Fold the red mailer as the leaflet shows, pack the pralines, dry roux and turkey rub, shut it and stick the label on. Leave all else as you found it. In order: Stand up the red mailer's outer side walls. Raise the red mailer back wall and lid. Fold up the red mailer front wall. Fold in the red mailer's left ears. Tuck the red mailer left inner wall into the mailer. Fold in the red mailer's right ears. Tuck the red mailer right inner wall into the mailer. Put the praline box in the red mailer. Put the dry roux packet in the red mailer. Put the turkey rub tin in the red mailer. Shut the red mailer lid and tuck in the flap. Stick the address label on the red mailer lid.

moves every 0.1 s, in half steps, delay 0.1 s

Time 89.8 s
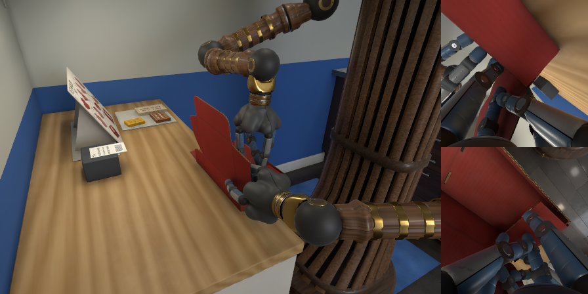C527 R526603430497600497545499411000t500528660i532504690m499536690r468503690e494542530 L517607404459530586513595472000t500472660i535496690m499462691r468497689e651569349

Ri501502500 L541512431509498505500t500499499m500503499e510508507
L545530462m500505499e510518515
Rm501497500 L549542501i499500499e517518516
L556534536496502498500e532512512
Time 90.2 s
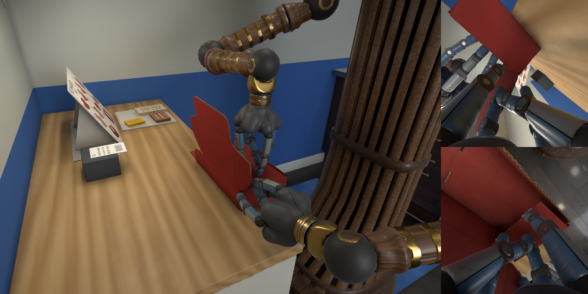C527 R526603429496600496545498411000t500528660i532505690m499536690r468503690e494542530 L525609391456525586511597477000t500472660i533495690m499463691r468497689e659570351

L553520553493500496500e537504508
Rt500502499m501495499 L536510551
Rm501494498 L515506540496502498500m500504499
Rt500500499m501493498 L502504522
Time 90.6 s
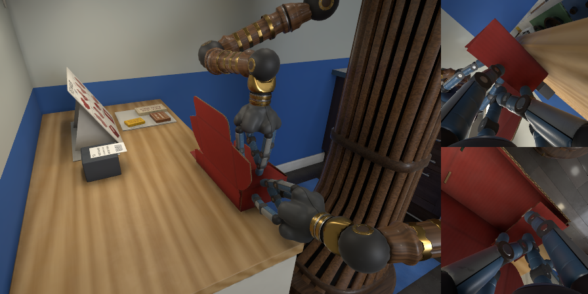C527 R526603430496600496545498411000t500528660i532506690m499536691r468503690e494542530 L536614400456528585512596474000t500472660i532495689m499464690r468497689e669572355

Rm501493498 Lt500500499
Rt500501499m500498499
Rt500502498 Lt500502501m500503499
L503500504
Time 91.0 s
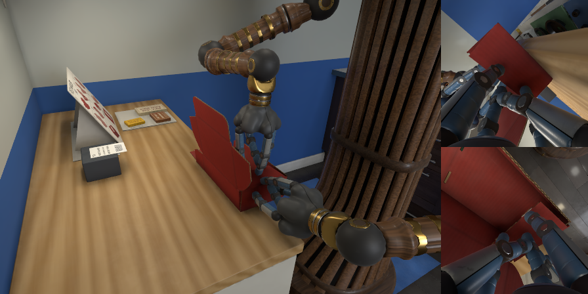C527 R526603429496600496545498411000t500527660i532506689m499534689r468503690e494542530 L536615403457529585513596474000t500473660i532495689m499465690r468497689e669572355

Rt500499500m500499499
R499502502t500502498i500499500 Lt500499499
R498504504t500502498 Lt500498499
Rt500501499m500499500
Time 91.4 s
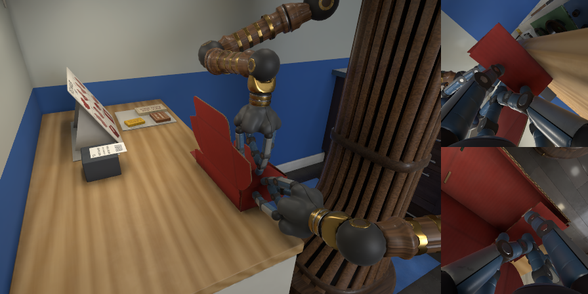C527 R526603429496600496545498411000t500528659i532506690m499534689r468503690e494542530 L536614403457529585513596474000t500474661i532495689m499466690r468497689e669572355

Rt500501499 Lr500499500
hold
Rt500501499
R497510505492498494500t500502499m500497500 L502500501500498500500
R488524510482496484500 L502500501500494500500
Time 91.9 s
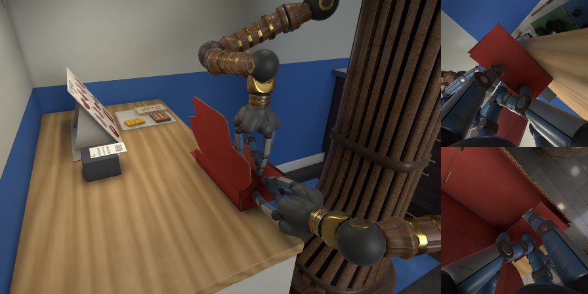C527 R526604430496600496545498411000t500529659i532506689m499535689r468503690e494542530 L536614403457529585513596474000t500473660i532495689m499465690r468497689e669572355

R485536515473496479500t500503498 L501500503500494500500
R489542512469496477500t500501499
R495546509468496479500m500496500
R499548506466500482500m500496500e551562583
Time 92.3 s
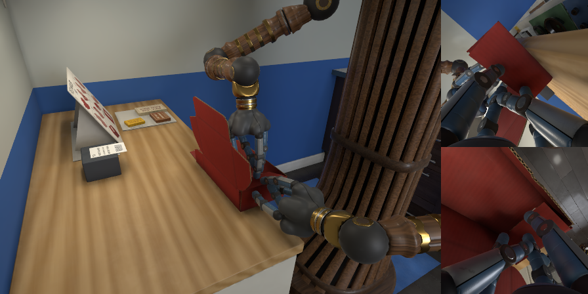C527 R524610431511597479546476414000t500529659i532505689m499536690r468503690e499553548 L536614403454529584513596474000t500473660i532495689m499465690r468496689e671573356

R503548499468502483500m500495500
R507548490470500484500t500501499m500492498
R514542478478500491500t500501499m500493498 Li499500500
R520528470488500496500t500500499m500491497
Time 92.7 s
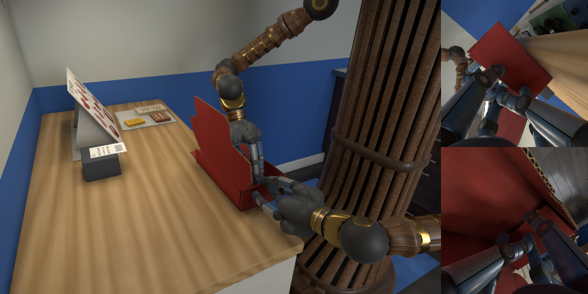C527 R524619429524587457541451423000t500528661i532505689m499537691r468503690e511566564 L536614403454529584514596474000t500473660i532495689m499465690r468496689e671573356

R523512465 L503502504
R521500464498500499500t500499500m500494498 Li500500501
R522496466t500505494m500496499 L499502511
R519496472t500503497m500497499 L494502515i502499500
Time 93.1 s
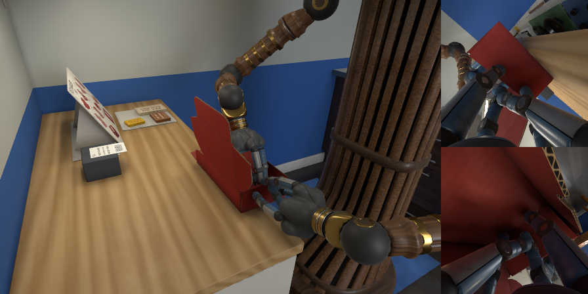C527 R528622423526584453540446426000t500526661i532505689m499528688r468503690e514570561 L536614402454529584514596474000t500473660i530495689m499465690r468496689e671573355

R515496481t500503497m500498499 L496502516
Rt500502498 Li503499500r499500501
Rt500502496m500501500 Li505498501
Rt500501497m501502501
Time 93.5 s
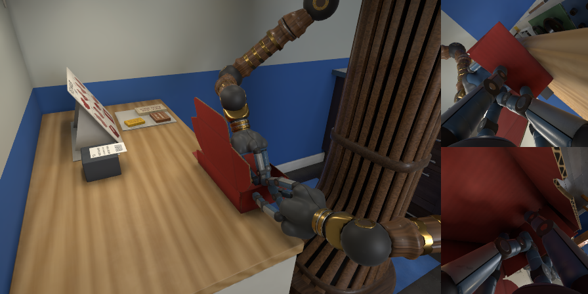C527 R529621420526584453540446426000t500525662i532505689m499526687r468503690e514571558 L536614402454529584514596474000t500473660i527496689m499465690r467496690e672573355

R512498495t500503495 L494504520i507498501r498500500
R508500502t500502497m501504502 L496504516i508498501r498500500
R501502512t500502496m501505502 L498502512i508498500
R492504523t500503496m501506502 L502500505i508498500r500501500
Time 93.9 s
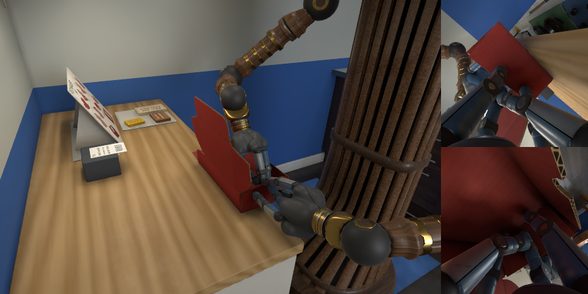C527 R529621420526584452539446426000t500523661i532505689m499526687r468503690e514571558 L536614402455529584513596474000t500473660i528495689m499465690r468496690e671573356

R493504521t500502497m501505502 L503482499498500499500i508498500e489484483
R496502512t500502498m500504501 L505456494496500498500i505499500e494470472
Rt500501499m500503501 L501450503488500493500i499501500e488454458
Rt500502499m500504501 L492462520477500488500i496501500e472436442
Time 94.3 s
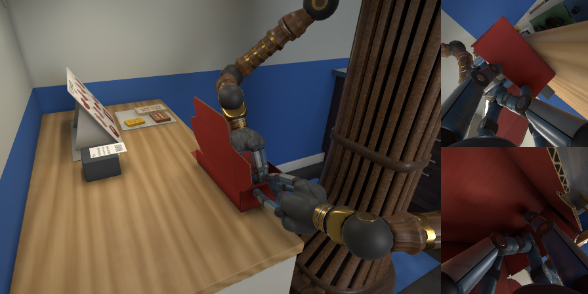C527 R528622423527584452540445426000t500524658i532505689m499533690r468503690e515571562 L536610402455530584514595473000t500473660i536493689m499465690r468497690e672570353

Rt500502500m500502500 L490478524479500489500t500499499i496501500
Rt500502500m500499500 L497492514
Rt500500502
Rt500501500m499500500
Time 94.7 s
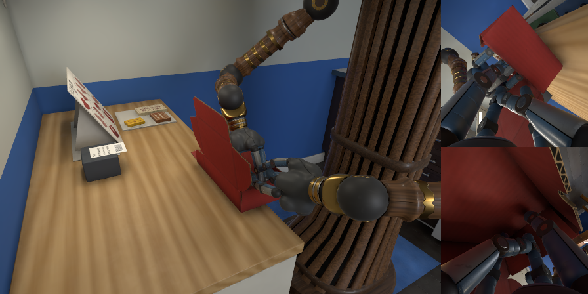C527 R527622423527584453540446426000t500526658i532505689m499536690r468503690e514570562 L535605405458544579521590461000t500472660i532494689m499465690r468497690e670559344

R503500504t500502499m500498500
hold
L501504503
R502502501 L499516506
